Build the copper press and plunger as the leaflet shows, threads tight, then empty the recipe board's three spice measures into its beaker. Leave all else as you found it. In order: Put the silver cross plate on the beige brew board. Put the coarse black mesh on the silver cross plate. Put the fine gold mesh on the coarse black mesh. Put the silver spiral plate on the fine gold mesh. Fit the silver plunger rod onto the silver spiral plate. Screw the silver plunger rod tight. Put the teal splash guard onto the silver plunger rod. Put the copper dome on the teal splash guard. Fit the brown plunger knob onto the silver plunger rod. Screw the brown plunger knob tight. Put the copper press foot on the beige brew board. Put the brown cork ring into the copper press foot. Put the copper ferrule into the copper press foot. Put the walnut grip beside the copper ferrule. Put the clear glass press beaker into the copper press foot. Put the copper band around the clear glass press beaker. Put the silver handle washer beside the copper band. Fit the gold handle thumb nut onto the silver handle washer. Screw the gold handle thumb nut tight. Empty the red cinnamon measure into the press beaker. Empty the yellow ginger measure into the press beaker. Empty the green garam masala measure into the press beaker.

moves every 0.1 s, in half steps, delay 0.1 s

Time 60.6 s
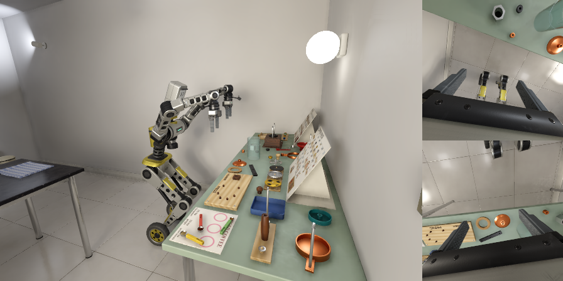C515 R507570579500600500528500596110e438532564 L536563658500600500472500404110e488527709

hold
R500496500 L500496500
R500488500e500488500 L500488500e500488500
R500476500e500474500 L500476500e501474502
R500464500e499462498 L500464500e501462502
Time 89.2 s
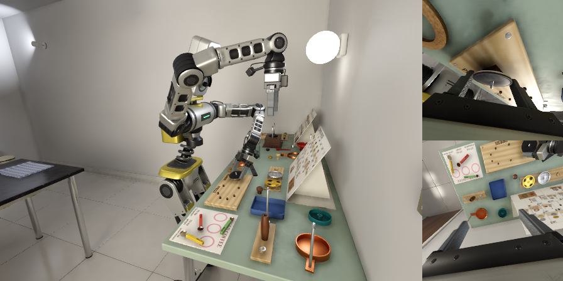C515 R555526430500600500539500592110e485488423 L532620510454587481538499407080e576543584

L500484500
L500470500
L500462500e500476506
L500464500e500476506
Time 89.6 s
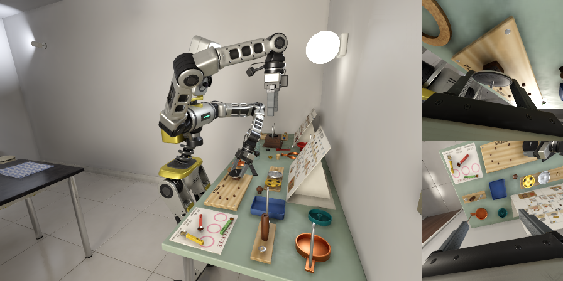C515 R555526430500600500539500592110e485488423 L532615510454587481538499407080e576540585

L500478500e501486504
L500492500e501496502
hold
hold
L523472510498500505500
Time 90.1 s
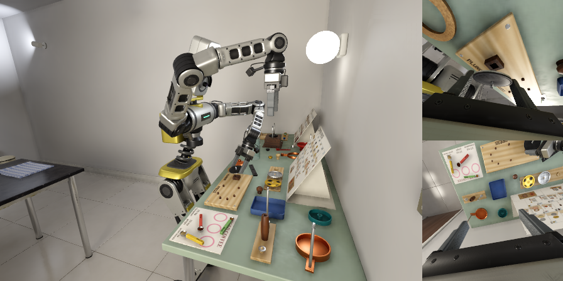C515 R555526430500600500539500592110e485488423 L532612510454587481538499407080e576538585

L549454521497500508500
L560488526497498508500
L553536524498500507500
L532538515500500504500
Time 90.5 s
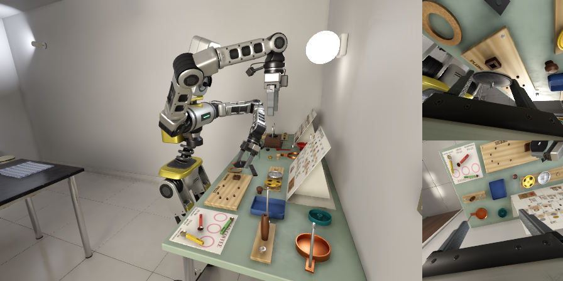C515 R555526430500600500539500592110e485488423 L541608515450584478539499408080e574540595

L512516504
L502502499
hold
hold
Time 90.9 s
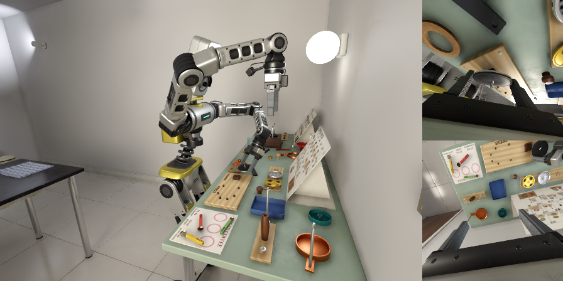C515 R555526430500600500539500592110e485488423 L544612516449583479538500408080e574541595

L490500495499500503500
L479502491496500506500
L469504486495500509500
L466504485495500510500
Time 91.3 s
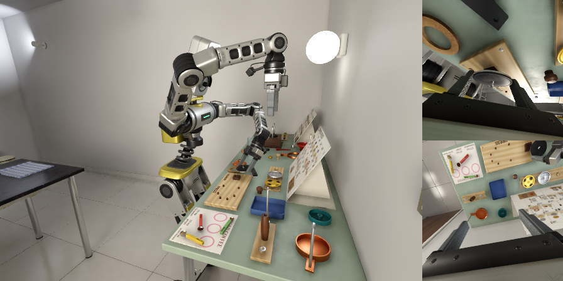C515 R555526430500600500539500592110e485488423 L540612514446581477538499408080e574543594

L464504484495500510500
L464506484495502510500e503512486
L471510488495500509500
L479514491496500506500
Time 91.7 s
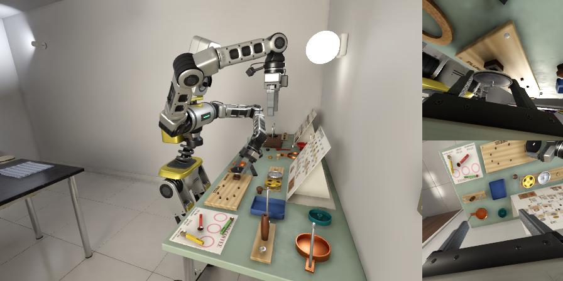C515 R555526430500600500539500592110e485488423 L533614511440576474538499408080e575546592

L490514495
L497512499
L500510500
L500506500
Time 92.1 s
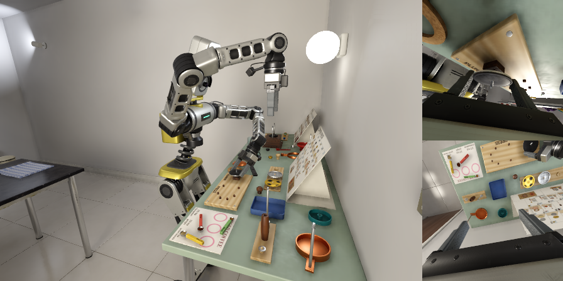C515 R555526430500600500539500592110e485488423 L532617510439575474538498407080e574548591

hold
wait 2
L501502502
L503506501501500502500
L502508499
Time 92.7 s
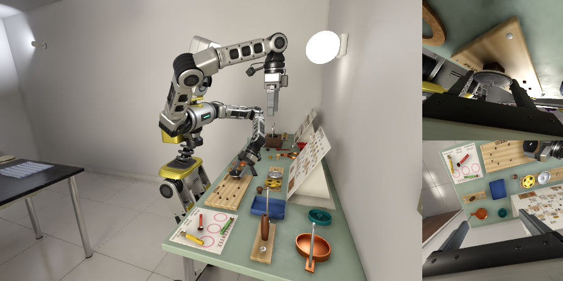C515 R555526430500600500539500592110e485488423 L532618510439575474538499407080e574549591

L500506500
L500506500
L500506500
L500504500
